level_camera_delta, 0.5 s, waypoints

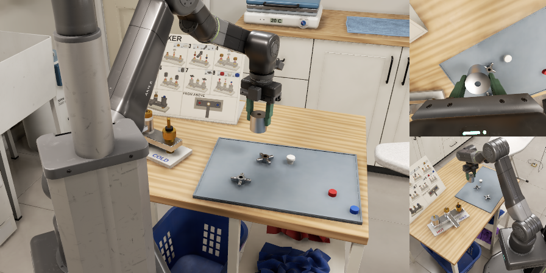R 159 605 1128, 0 100 0, 81 0 -59, 50. Base. Camera 737, 0 51 86, 100 0 0

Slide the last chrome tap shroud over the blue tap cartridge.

R315442501500500501490 B500500500
